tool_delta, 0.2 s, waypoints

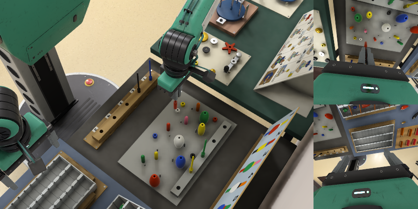R -274 734 311, 0 100 0, -61 0 -79, 110. L 41 897 589, 1 100 0, -61 1 -79, 4. Base. Camera 1797, -1 85 53, 100 2 0

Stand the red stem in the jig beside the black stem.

R500500500500500500500 L450522503500499500496 B500500500
